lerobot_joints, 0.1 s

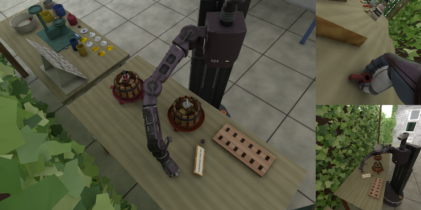R joints 71 38 -99 51 124 -36 -53, 609 -225 15, 0 0 -100, 70 71 0, 21, tips 12 21 105, 20 54 106, 5 54 105, -8 34 54, -18 33 48. Torso joints 669. Base. Camera 914 -204 1082, -54 -10 -83, -8 99 -7
{"j1.pos": 70.7, "j2.pos": 38.0, "j3.pos": -99.4, "j4.pos": 51.0, "j5.pos": 123.7, "j6.pos": -35.7, "j7.pos": -53.2, "grip.pos": 26, "thumb_x.pos": 12.0, "thumb_y.pos": 20.6, "thumb_z.pos": 104.6, "index_x.pos": 19.9, "index_y.pos": 54.1, "index_z.pos": 105.9, "middle_x.pos": 4.9, "middle_y.pos": 53.8, "middle_z.pos": 105.2, "ring_x.pos": -8.4, "ring_y.pos": 33.8, "ring_z.pos": 54.0, "little_x.pos": -17.9, "little_y.pos": 33.4, "little_z.pos": 48.4, "t1.pos": 668.6, "forward.pos": 0.0, "left.pos": 0.0, "turn_left.pos": 0.0}

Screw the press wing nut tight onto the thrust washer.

{"j1.pos": 73.8, "j2.pos": 39.9, "j3.pos": -100.9, "j4.pos": 55.1, "j5.pos": 121.7, "j6.pos": -36.0, "j7.pos": -49.1, "grip.pos": 7, "thumb_x.pos": 14.3, "thumb_y.pos": 40.7, "thumb_z.pos": 98.9, "index_x.pos": 18.9, "index_y.pos": 42.1, "index_z.pos": 101.9, "middle_x.pos": 4.9, "middle_y.pos": 45.8, "middle_z.pos": 102.2, "ring_x.pos": -8.4, "ring_y.pos": 33.8, "ring_z.pos": 52.0, "little_x.pos": -16.9, "little_y.pos": 33.4, "little_z.pos": 46.5, "t1.pos": 668.7, "forward.pos": 0.0, "left.pos": -0.1, "turn_left.pos": 0.0}
